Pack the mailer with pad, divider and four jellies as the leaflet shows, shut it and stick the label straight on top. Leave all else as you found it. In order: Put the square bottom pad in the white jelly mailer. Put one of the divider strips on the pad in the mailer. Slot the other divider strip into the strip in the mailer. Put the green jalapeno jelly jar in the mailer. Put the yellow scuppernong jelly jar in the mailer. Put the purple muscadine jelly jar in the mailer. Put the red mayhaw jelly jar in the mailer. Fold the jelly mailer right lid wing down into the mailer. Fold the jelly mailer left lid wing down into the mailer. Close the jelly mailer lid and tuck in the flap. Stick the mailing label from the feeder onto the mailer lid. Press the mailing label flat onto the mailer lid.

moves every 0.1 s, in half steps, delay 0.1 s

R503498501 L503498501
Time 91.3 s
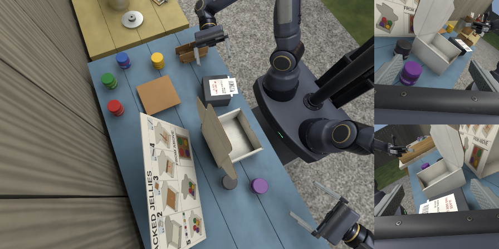C572 R525675375512513402406532493110e576614425 L587676251426518565555461574110e659612263

R503494501 L503494501
R501484502e500486500 L501484502e500486500
R501472502e498472501 L501472502e499470498
R501460502e498460501 L501460502e500460500
R503450501e503456498 L503450501e500456504
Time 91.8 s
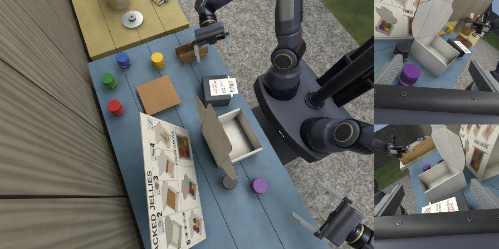C572 R525669375512513402406532493110e576609425 L587670251426518565555461574110e659607263

R503448501e505454497 L503448501e502456506
R503456501e502458499 L503456501e501458502
R500458500e500460500 L502458499e500460500
R500460500e498460501 L501458502e499460498
R503456501e500458500 L501456502e500458500
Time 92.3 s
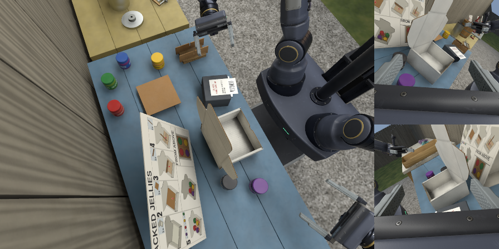C572 R525656375512513402406532493110e576597425 L587657251426518565555461574110e659595264

R503458501e500458500 L503460501e499460498
R503458501e500460500 L503460501e500460500
R503460501e498460501 L501460502e500460500
R503460501e500460500 L503458501e500460500
R501460502e498460501 L503460501e499460498
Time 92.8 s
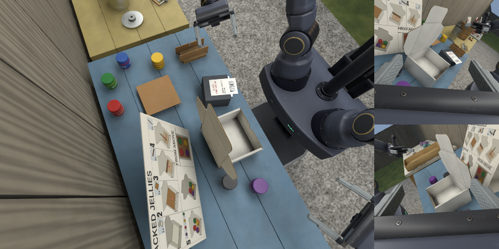C572 R525645375512513402406532493110e577586425 L587646251426518565555461574110e659584264

R501468502e493462504 L503468501e498462494
R503482501e493476504 L501482502e499474491
hold
hold
R501498502
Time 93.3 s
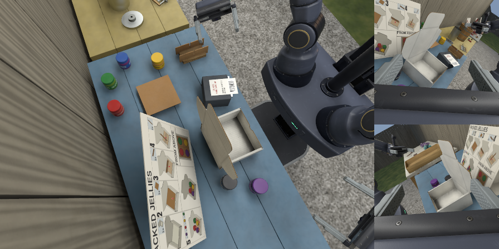C572 R525641375512513402406533493110e575581425 L587642251426518565555461574110e659578263

hold
hold
R496506500498508494460
R488516500499514487460
R484524501498520482460
R478530500498526478500
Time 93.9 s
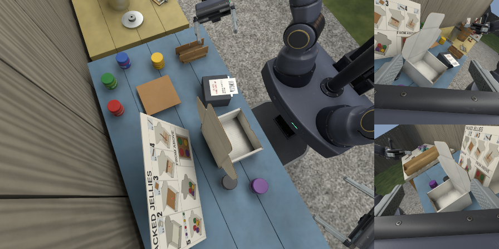C572 R523643375505512401408539499110e574581426 L587642251426518565555461574110e659578263

R478532500497528476460
R478532500497530476460
R478532502498528475460
R477534501498528475467
R477534501497528476500
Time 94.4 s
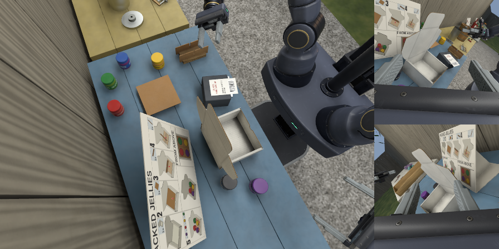C572 R517653375482510402422559521041e572583428 L587642251426518565555461574110e659578263

R478534502497528476500
R478534502498530475500
R478534502498530475500
R478534502498528475500
R479536504498526475500
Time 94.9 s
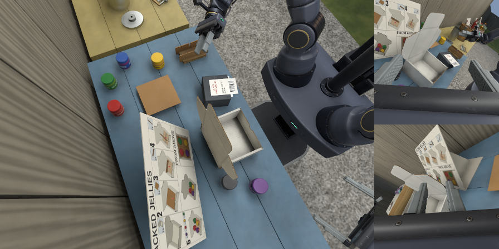C572 R510662375459515410445575537029e570585428 L587642251426518565555461574110e659578263

R479536504497528476500
R479534504498528478500
R481536503499528477500
R481536503498528475500
R481536503497528476500
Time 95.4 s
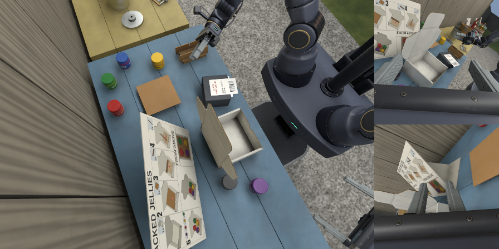C572 R504673376442524422475585546029e567586429 L587642251426518565555461574110e659578263

R479536504497528476500
R482536505498528475500
R482536505498530475500
R482536505498530475500
R483538506498528475500
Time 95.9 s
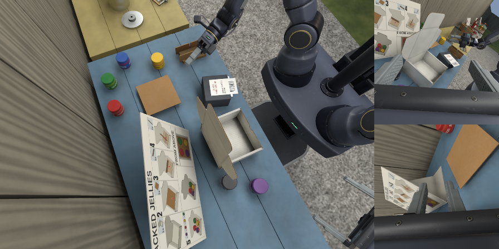C572 R498683377430537439508589545029e562588428 L587642251426518565555461574110e659578263

R483538506497528476500
R482538505497528476500
R483536504498528475500
R484536505498528475500
R484536505497528476500
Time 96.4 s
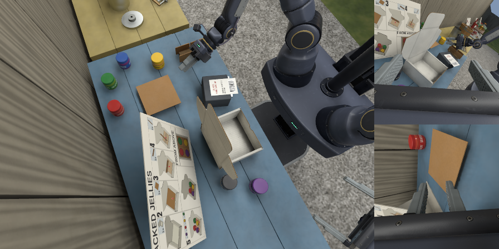C572 R492693378427553456539584537029e556590424 L587642251426518565555461574110e659578263

R482540505498526478500
R478550500499520484500
R476562496500514488500e442536466
R478556495500508493500
R484538494
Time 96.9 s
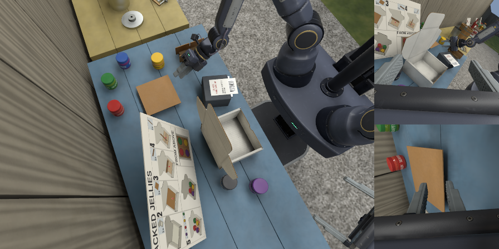C572 R486708378430564469558577526029e544598417 L587642251426518565555461574110e659578263

R493518497
hold
R501498502
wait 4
R503496501
hold
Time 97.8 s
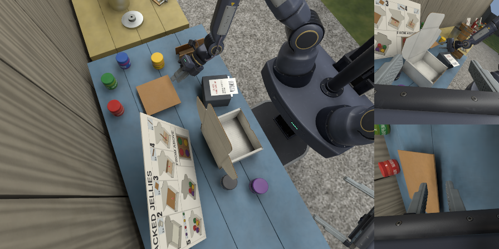C572 R485711377430564469559577526029e542600416 L587642251426518565555461574110e659578263

hold
hold
R481510493e485510484
R463518486e472520471
R461516484e477518472
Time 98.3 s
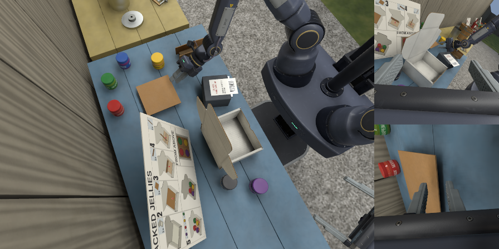C572 R481713375430564469559577526029e539602413 L587642251426518565555461574110e659578263

R469506489e487510475
R482500495
R496496498 L503498501
hold
hold
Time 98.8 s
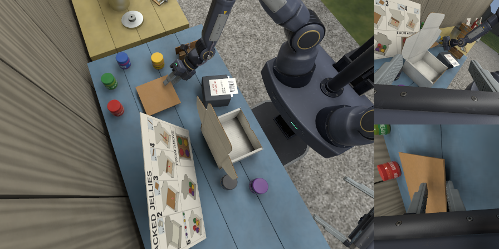C572 R476714374430564469559577526029e538603410 L587642251426518565555461574110e659578263

R501498502500502500470
hold
hold
hold
hold
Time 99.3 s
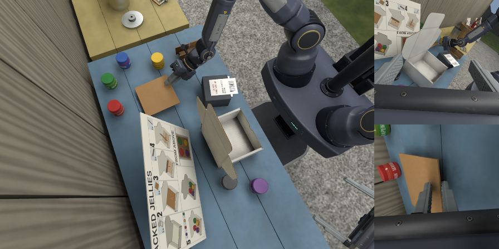C572 R476713374429564470558577525012e538603409 L587642251426518565555461574110e659578263

R503504501
R503506501
hold
R504502502
R504486502e512482492
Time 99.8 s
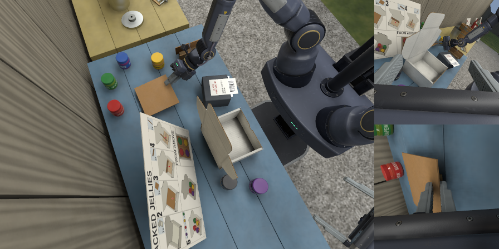C572 R476713374428562469557578525011e538603409 L587642251426518565555461574110e659578263

R504464502e525462484
R503436501e545442478
R506412501e566428484
R508396502501498494500e583426499
R510398501501494494500
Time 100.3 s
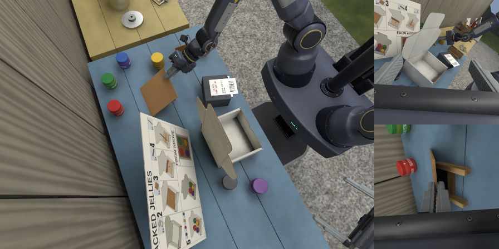C572 R476694373429564469558577525002e552588407 L587642251426518565555461574110e659578263

R515416498501488497500
R522440498502484499500
R526454495502482499500
R525466494500482500500e536500553
R524480497500484500500e524506544
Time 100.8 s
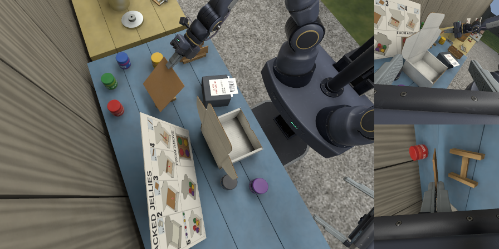C572 R482678372435565460555576534002e567582420 L587642251426518565555461574110e659578263

R524490497500484500500e515508535
R521492496500484500500e514502517
R523492495500482500500e512492497
R533490493502476499500e516486485
R547492491501468497500
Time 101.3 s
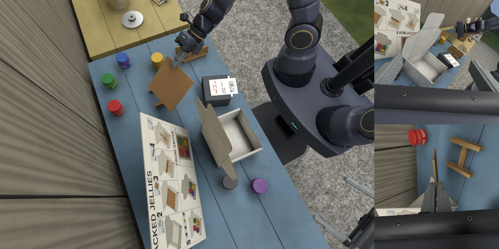C572 R488675371443566451549575544002e571581423 L587642251426518565555461574110e659578263

R556492491502462496500
R557492492502460496500
R555490493503460498500
R555490493502462499500
R555488493502462499500
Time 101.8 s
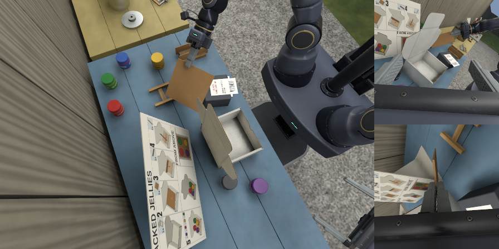C572 R503673369465568436532573560002e577578421 L587642251426518565555461574110e659578263

R555490493501462497500
R554490487501462497500
R554488480499462498500
R557486466496462498500
R555488453494462499500
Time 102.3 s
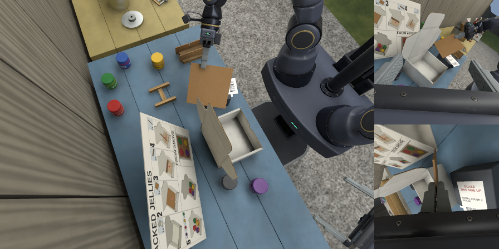C572 R517670364491568427510573568002e579577420 L587642251426518565555461574110e659578263

R553488438490464499500
R553486423487464499500
R553484409485464498500
R549486402482468497500
R541490398482470497500e437530498
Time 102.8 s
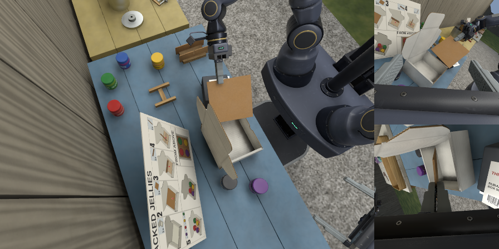C572 R531667342518559421489581558002e570580419 L587642251426518565555461574110e659578263

R536496396482470497500
R509516414485478498500
R479538433490486499500
R466544458
R471536481
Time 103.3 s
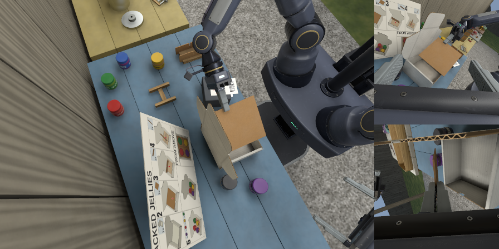C572 R531673320534550420481587546002e548593415 L587642251426518565555461574110e659578263

R482520495
R493506500
hold
hold
R504514495501500502500
